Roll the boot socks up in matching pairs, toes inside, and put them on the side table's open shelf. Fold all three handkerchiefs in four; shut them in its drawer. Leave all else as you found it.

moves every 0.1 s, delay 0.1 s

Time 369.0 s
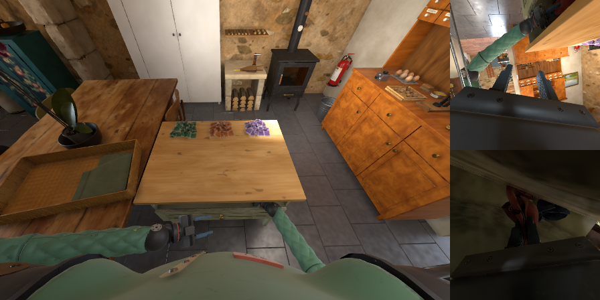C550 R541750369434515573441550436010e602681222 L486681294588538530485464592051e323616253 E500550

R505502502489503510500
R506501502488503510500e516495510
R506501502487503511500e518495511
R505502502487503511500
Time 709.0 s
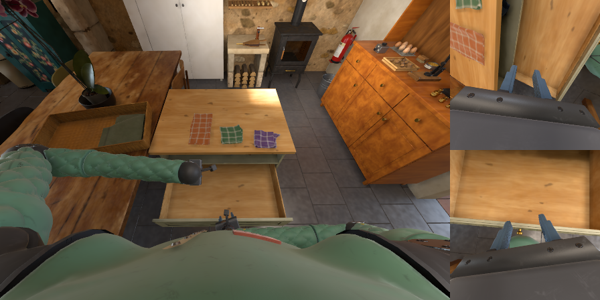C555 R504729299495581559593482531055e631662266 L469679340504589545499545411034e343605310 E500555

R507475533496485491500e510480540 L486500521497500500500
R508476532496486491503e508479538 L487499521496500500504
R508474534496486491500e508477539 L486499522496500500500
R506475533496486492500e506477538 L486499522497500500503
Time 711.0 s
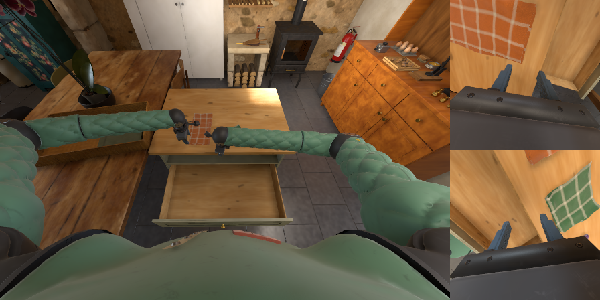C556 R496689384499596528523473593061e615618335 L446684398504598519499520402053e346589320 E500555

R484497544494494500500e468490521 L498502531497500501500
R484497543494495500503 L498502529497500500500
R484496544494494500500 L498502530496500500500
R484497542494494500500 L498502529496500500505e524502521
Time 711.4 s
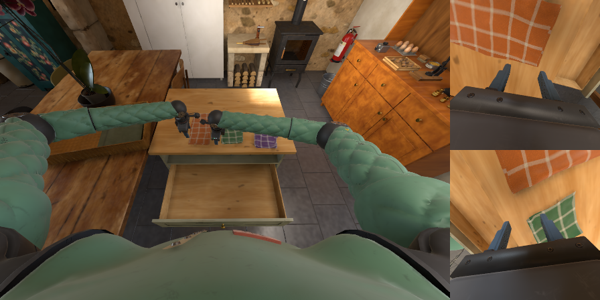C556 R488689403498598519514482597062e602614343 L445686411504599514499514401058e352589326 E500555

R484498542494494500500 L499502530496500500500
R484499542495495500500 L499503530497500501500
R484504540495495500500 L501508528496500501500
R485508537495496500500 L503511528496500500500
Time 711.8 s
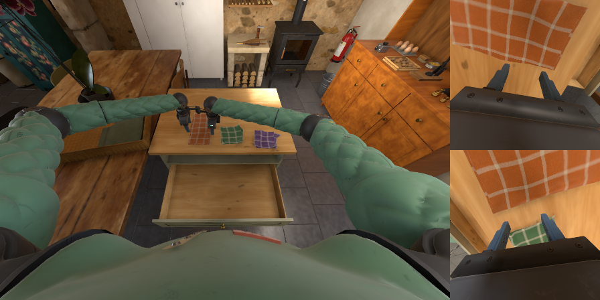C556 R482689420497599510506491599064e590611347 L444688423504600508499508400063e359589332 E500555

R487512531495497500500 L506515525496500500500
R490515524496498500500 L508517520497500500500
R494514514498500500500 L507513513498500500500
R496509507499500500500 L505508508
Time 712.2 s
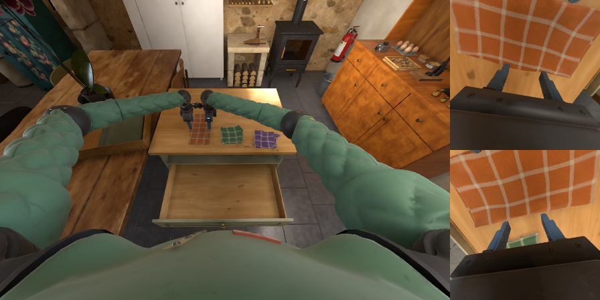C556 R476695434496600501501499600064e572611350 L446695434504600501499501400063e371594338 E500555

R499503502 L503503503500499501500
hold
hold
hold
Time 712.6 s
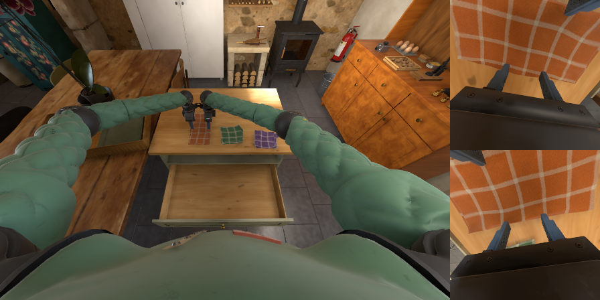C556 R475697436496600500501500600064e567611350 L447697436503600500499500400063e375596340 E500555

hold
hold
L500498499
hold
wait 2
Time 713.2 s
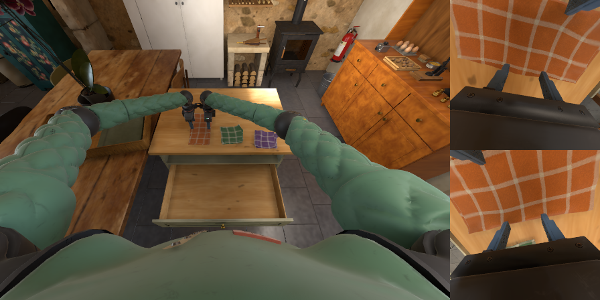C556 R475698436496600500501500600064e567611350 L447697436503600500499500400063e375596340 E500555

R501499498 L501499500
R501501498 L501500499500500500503
R500503498 L502503498
R499505497500500500503 L503505498e514506506
R499506497e483501499 L503506498
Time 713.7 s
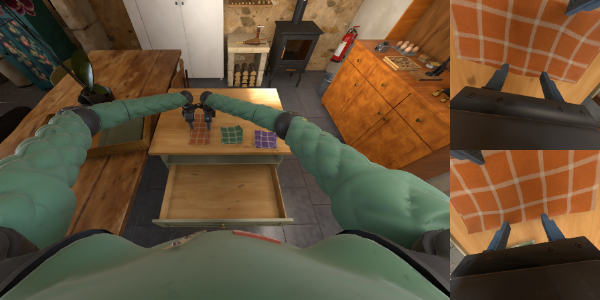C556 R475699436496600500501500600064e566612350 L447698436503600500499500400066e375596340 E500555

R500506497 L503505499
R501503498 L503504498
R501501497 L503502498
R501499498
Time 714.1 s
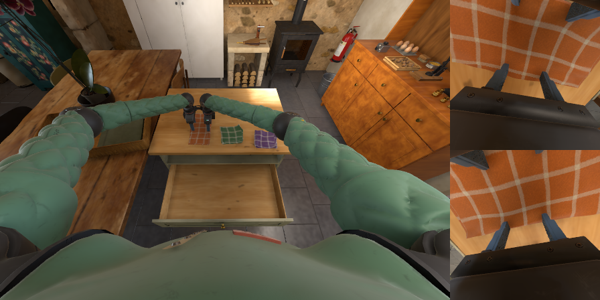C556 R474702435496600500501500600067e565612350 L448702436503600500499500400066e377597340 E500555

L501498499
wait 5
R501498499
hold
hold
hold
R501499499
R501500499 L501499499
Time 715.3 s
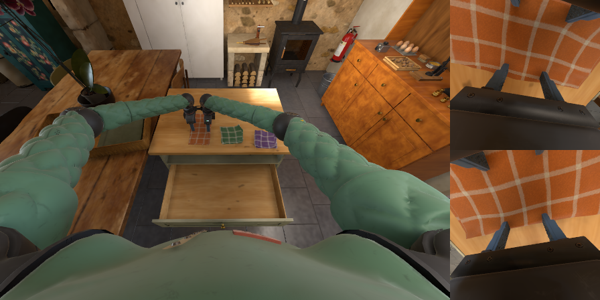C556 R474702435496600500501500600067e565612350 L448702436503600500499500400066e377597340 E500555

R501500499 L501500499
R501501499 L501502498
R501502498500500500497 L501502498
R500502498 L501502499
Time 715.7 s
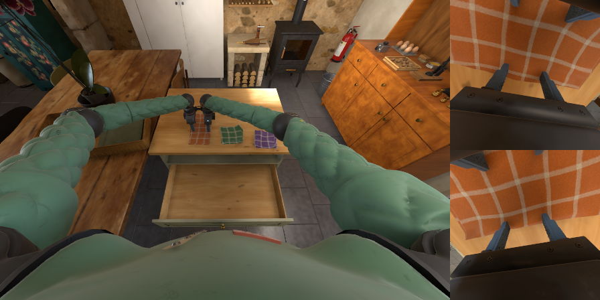C556 R474703435496600500501500600067e565613350 L448703436503600500499500400066e377598340 E500555

R500502499 L501502499
R501502499 L501502499
R501503499 L500502499
R501502499 L500502499
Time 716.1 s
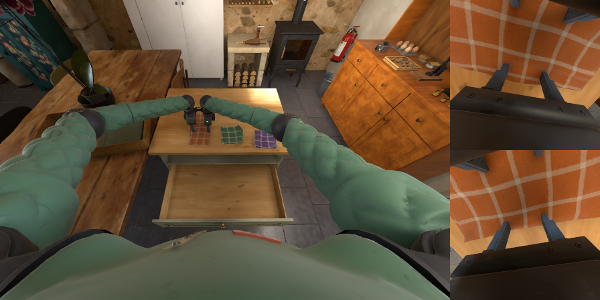C556 R474705435497600500501500600064e564614349 L448705436503600500499500400066e378599340 E500555

R501498498 L501498498
R501498498500500500503
R501498499500500500503
R501498499500500500503
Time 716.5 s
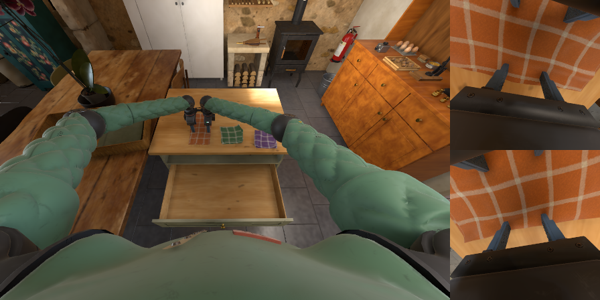C556 R474705435497600500501500600067e564614349 L448705436503600500499500400066e378599340 E500555

hold
hold
R501498499500500500497
R501499499 L500499500
R501500499500500501490 L500500500500500500490
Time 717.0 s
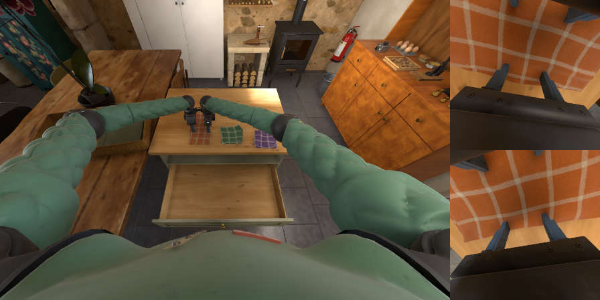C556 R474705435497600500501500600064e563614349 L448705436503600500499500400066e378599340 E500555

L501501499500500500490
L501501499500500500493
R501501499 L501501499500500500504
R501501499500500500492 L501502498500500500493
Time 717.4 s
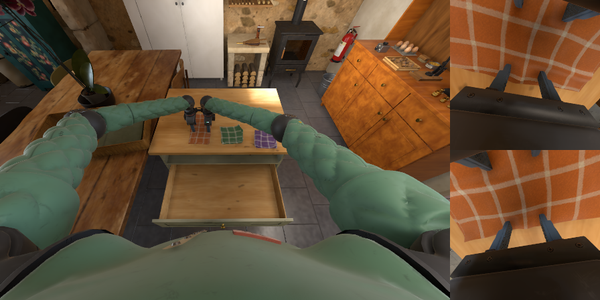C556 R474705436496600500501500600057e563614349 L448705437504600500499500400060e379599341 E500555

R501501498 L501502498500500500490
L501502498500500500490
hold
R501501498500500500492 L501501499500500500492
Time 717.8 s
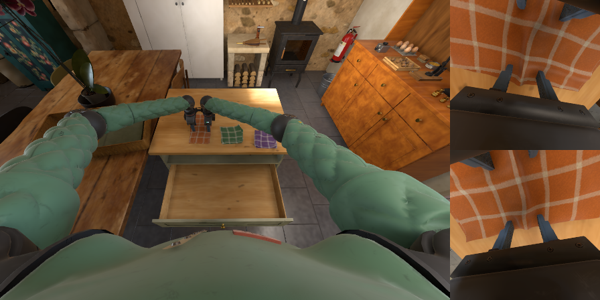C556 R474705436496600500501500600050e563614350 L448705437503600500499500400050e379599341 E500555

hold
R501501499500500500492 L500501498500500500492
hold
R501500498500500500492 L500501498500500500492
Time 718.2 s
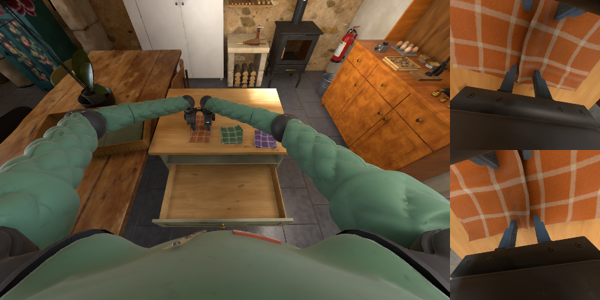C556 R474705436496600500501500600034e563614350 L448705437503600500499500400034e379599341 E500555

hold
R501500498500500500492 L501502498500500500492
R501501498
R501501499500500500492 L501501498500500500492
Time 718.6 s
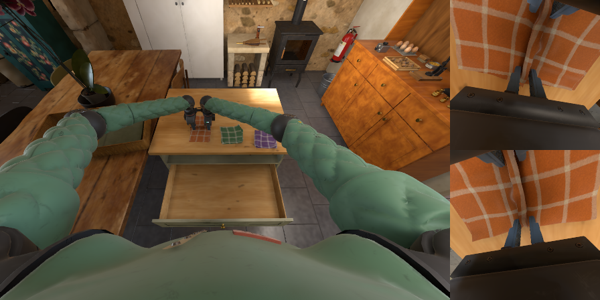C556 R474705436497600500501500600018e563614349 L448705437503600500499500400019e379599341 E500555

hold
R501500498
hold
L500502498
hold
R501501498500500500503
hold
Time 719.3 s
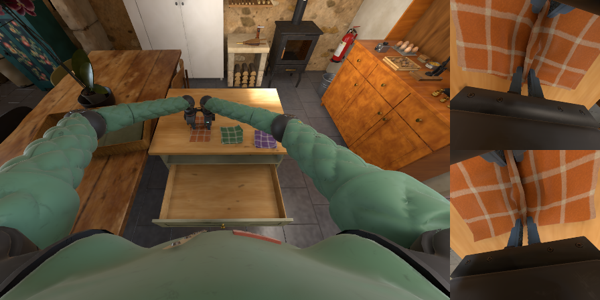C556 R474705436497600500501500600011e563614349 L448705437504600500499500400013e378599341 E500555

hold
R501501499500500500497
hold
hold
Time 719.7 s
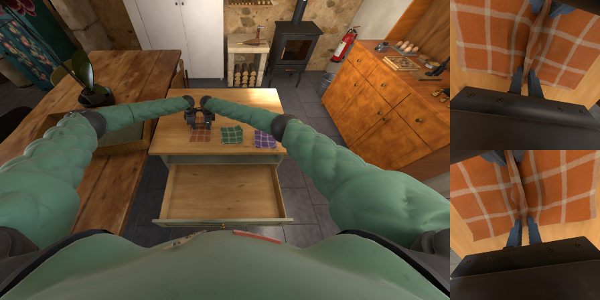C556 R474705436497600500501500600014e563614350 L448705437504600500499500400013e378600341 E500555

hold
R501498498 L500500498
R501496498 L500498498
L500496498
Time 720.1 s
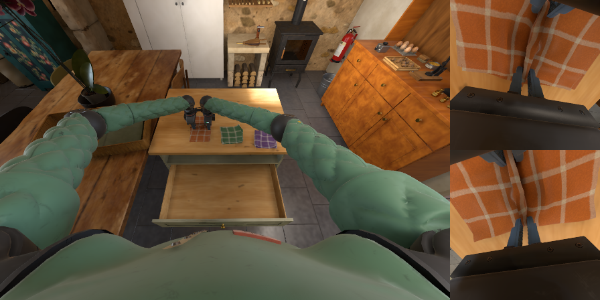C556 R474705436497600500501500600011e563614349 L448705437504600500499500400013e378599341 E500555

R501495498500500501503 L501496498
hold
hold
hold
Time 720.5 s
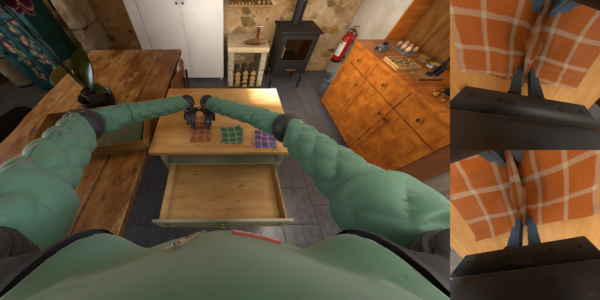C556 R474704435496600500501500600014e565614349 L448704436504600500499500400013e378599340 E500555

R501498499500500500493 L500498499500500500494
R500498499500500500493 L500498499500500500494
R501498499500500500493 L501498499500500500494
R501499499501500500495 L501498499500500500495
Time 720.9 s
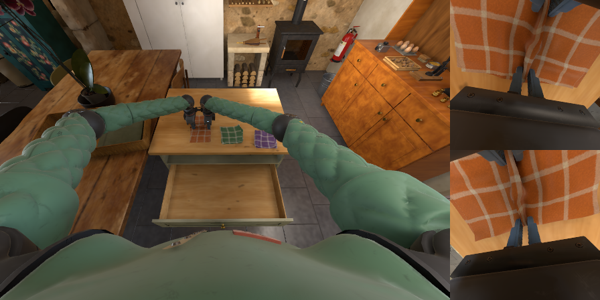C556 R474704435496600500501500600004e564614349 L448704436504600500499500400010e378599340 E500555

L501498499500500501495
R501498499500500500500 L501498499500500501495
hold
hold
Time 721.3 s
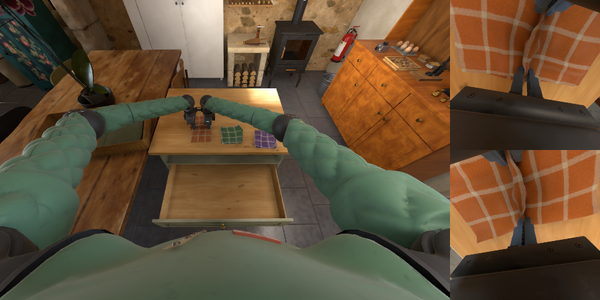C556 R474704435496600500501500600002e564614349 L448704436503600500499500400009e378599340 E500555

hold
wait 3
L501498499501500500510
L501498499501500500509
L501499499500500500500
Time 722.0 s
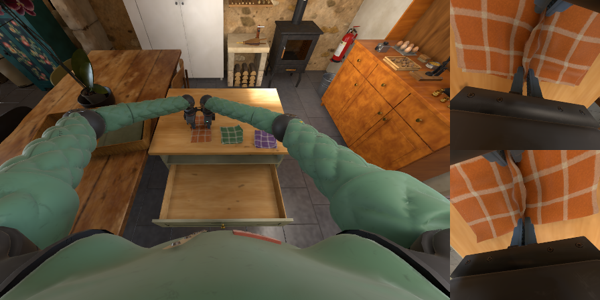C556 R474704435496600500501500600002e564614349 L448704436503600500499500400019e378599340 E500555

hold
L501498499
hold
L500497499
L500496499
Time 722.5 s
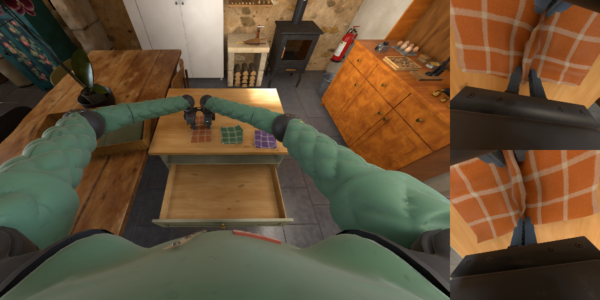C556 R474704435496600500501500600002e564614349 L448704436503600500499500400018e378599340 E500555

L501495499500500500482
hold
hold
hold
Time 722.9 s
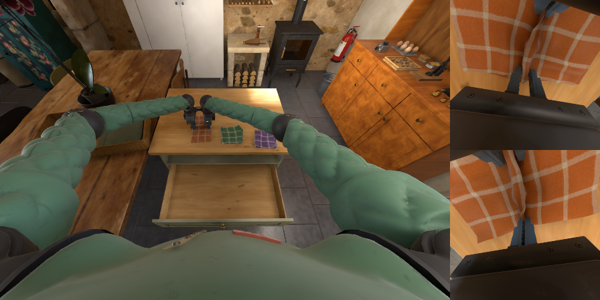C556 R474704435496600500501500600002e564614349 L448703436503600500499500400011e378599340 E500555

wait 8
L500498498500500500512
hold
L501498499
hold
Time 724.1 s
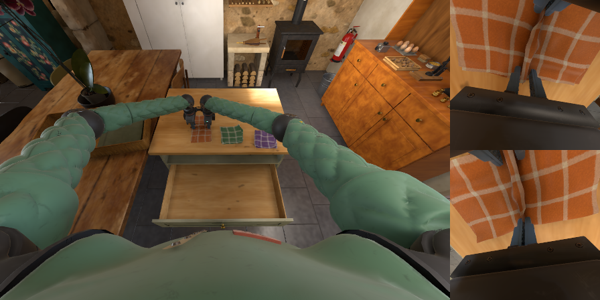C556 R474704435496600500501500600002e564614349 L448703436504600500499500400021e377599340 E500555

hold
L501499497
L500499496498500500500
L500499494495500500500
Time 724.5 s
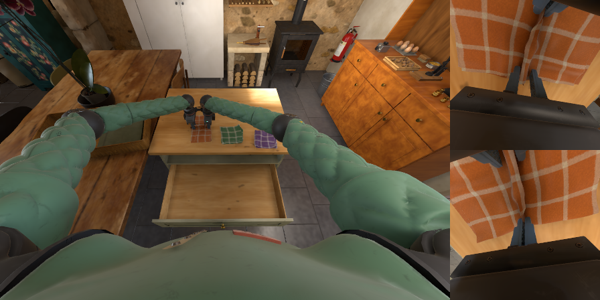C556 R474704435496600500501500600002e564614349 L448704435504600499499500400021e377599340 E500555

L501499495494500500500
hold
L501498498
hold
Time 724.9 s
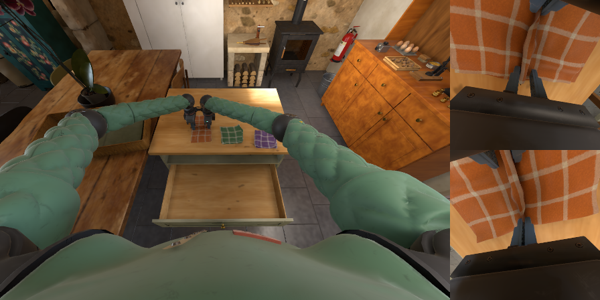C556 R474704435496600500501500600002e564614349 L448704434504600493499493400021e379599340 E500555

L500498499500500501478
L500498499
hold
hold
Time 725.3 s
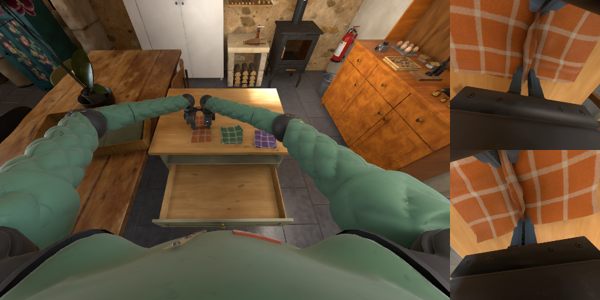C556 R474704435496600500501500600002e564614349 L448704434503600493499493400010e379599341 E500555

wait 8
L501498499500500500509
L501497500500500500521
L501496501502500500500
L501496502503501499507
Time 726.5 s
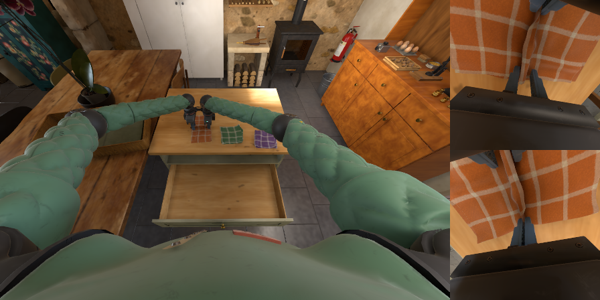C556 R474704435496600500501500600002e564614349 L448704434503600493499493400030e379599341 E500555

L501497503504501499500
L501497502505500500500
hold
hold
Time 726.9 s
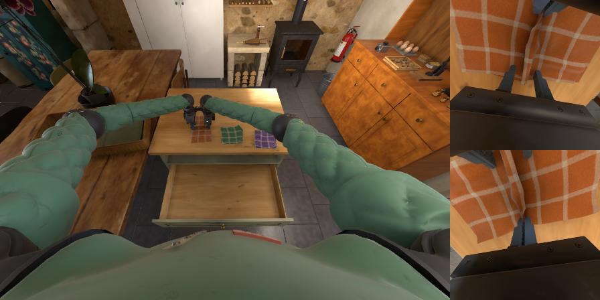C556 R474704435496600500501500600002e564614349 L448703436504600500498500400037e377599340 E500555

hold
L501499499
hold
L501500499
L500500499
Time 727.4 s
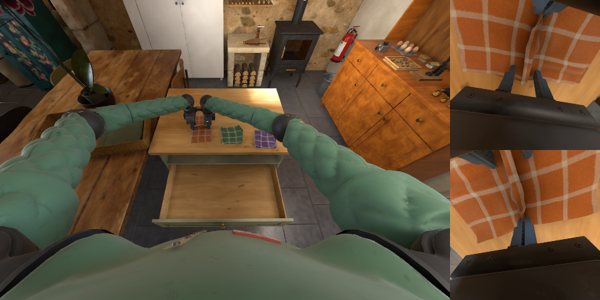C556 R474704435496600500501500600002e564614349 L448703436504600500499500400037e377599340 E500555

L500501499
L501502499
L501503499
L501502499
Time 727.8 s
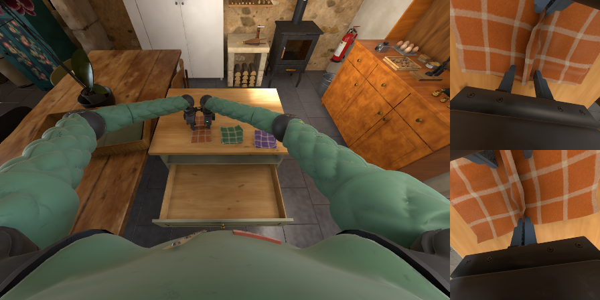C556 R474704435496600500501500600002e564614349 L448705436504600500499500400037e378600340 E500555

L501502499
R501498498 L501498498
hold
hold
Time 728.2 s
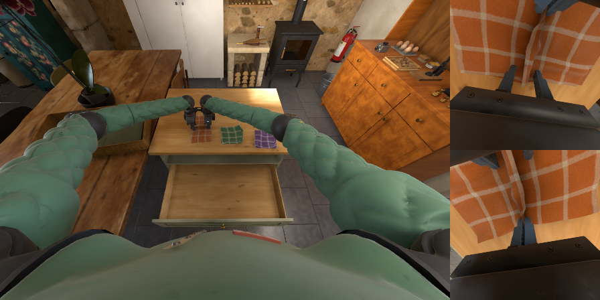C556 R474704435496600500501500600002e564614349 L448705436504600500499500400037e378600340 E500555

hold
hold
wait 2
L501500499
L501501499500500500492
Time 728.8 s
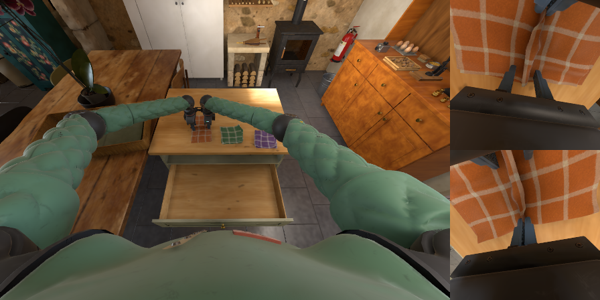C556 R474704435496600500501500600002e565614349 L448705436504600500499500400037e378600340 E500555

L501502498
hold
hold
L501501498500500500494
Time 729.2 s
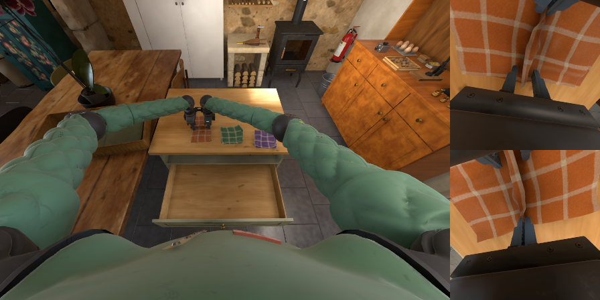C556 R474704435496600500501500600002e564614349 L448705436504600500499500400030e378600340 E500555

hold
L500501498
hold
L501501498500500500493
L501501497
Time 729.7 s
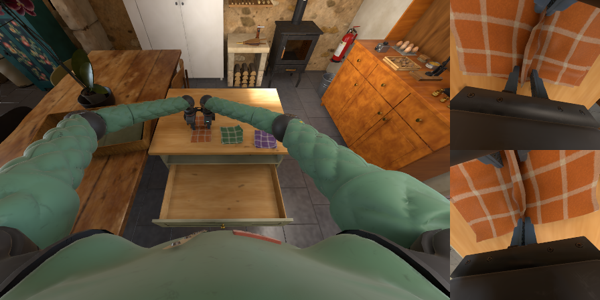C556 R474704435496600500501500600002e564614349 L448705436504600500499500400017e378600340 E500555

hold
hold
L500501498500500500494
L500501497
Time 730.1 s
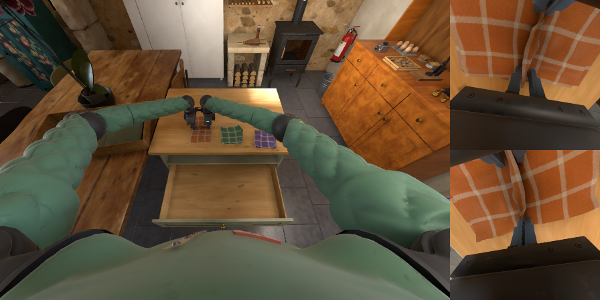C556 R474704435496600500501500600002e564614349 L448705436504600500498500400011e378600340 E500555

hold
hold
L501502498
hold
L501501498
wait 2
L500500498
L500499498
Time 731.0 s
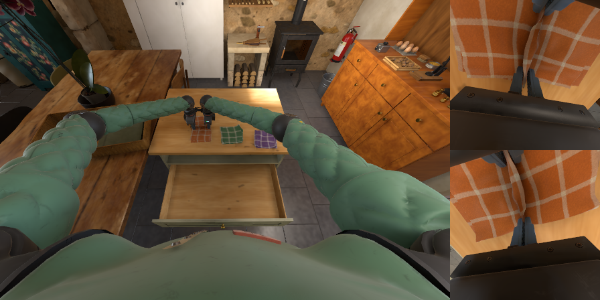C556 R474704435496600500501500600002e564614349 L448705435504600500498500400011e378600340 E500555

hold
L501498498500500500494
L501498498500500500494
hold
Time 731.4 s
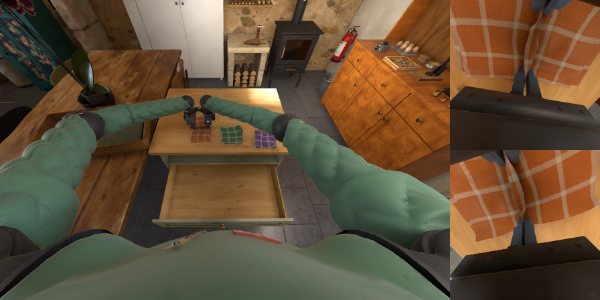C556 R474704435496600500501500600002e565614349 L448705435504600500498500400003e377600339 E500555

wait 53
R501497499 L501497499
R501495499 L501496499
R501492499 L501493499
R501490499 L500490499
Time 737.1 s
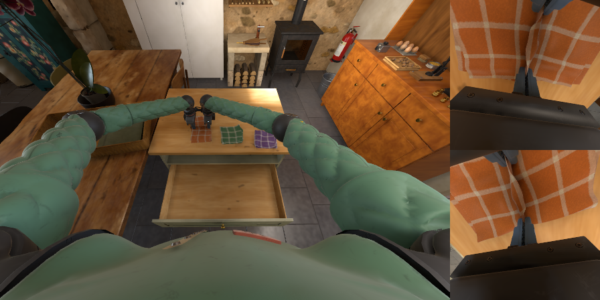C556 R474703435496600500501500600002e565613349 L448704435504600500498500400003e377600339 E500555

R501488499 L500487499
R501486498 L501486499
R501486498 L501486499
R501488499 L501488499
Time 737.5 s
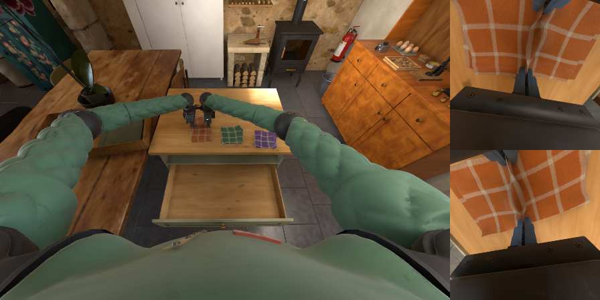C556 R474698435496600500501500600002e567612350 L448699435504600500498500400003e375598339 E500555

R501492499 L500491499
R501494499 L500494499
hold
hold
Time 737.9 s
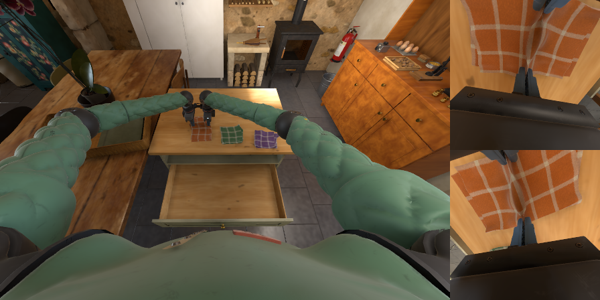C556 R474696435496600500501500600002e568611350 L448697435504600500498500400003e374597339 E500555

hold
R501496499 L501495499
R501492499 L501492499
R501487498 L501487499
R501482498 L501483498
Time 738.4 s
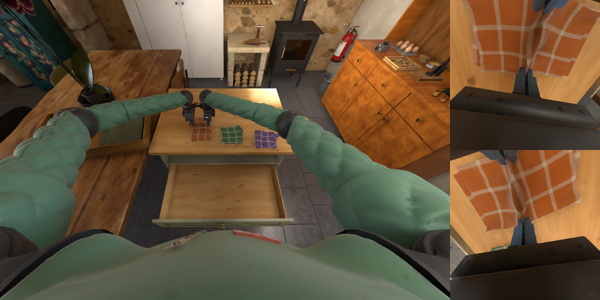C556 R474695435496600500501500600002e568611350 L448696435504600500498500400003e374596339 E500555

R501478498 L501478498e504492506
R501475498 L502476498
R501474498 L501473498
R501474497e496489505 L501474497
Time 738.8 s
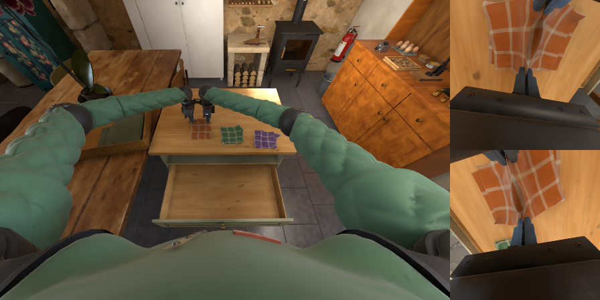C556 R475687435496600500501500600002e572608352 L448688435504600500498500400003e372592339 E500555

R501474496 L501474497
R501475496 L501474496
R501475495 L501474495
R501475494 L501475494
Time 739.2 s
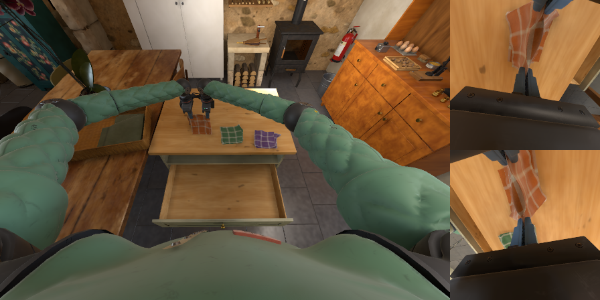C556 R474675433496600500501500600002e576602354 L448676434504600500498500400003e367586338 E500555

R501477494 L501477494
R501481495 L501481496
R501486496 L501486497
R501491498 L501491497
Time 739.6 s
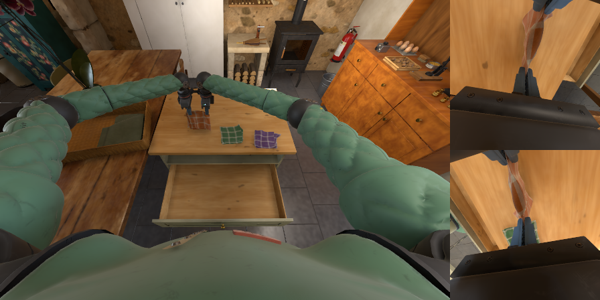C556 R474666432496600500501500600002e578600355 L448667432504600500498500400003e365583338 E500555

R501495499 L501495498
hold
hold
R501498498
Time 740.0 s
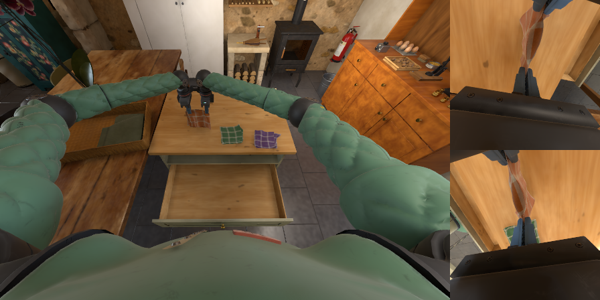C556 R474665431496600500501500600002e578599355 L448666432504600500498500400003e364583337 E500555

hold
hold
hold
hold
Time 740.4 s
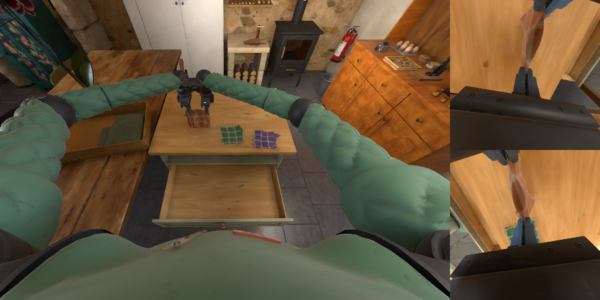C556 R474665431496600500501500600002e578599355 L448666432504600500498500400003e364583337 E500555

R501498498
hold
hold
hold
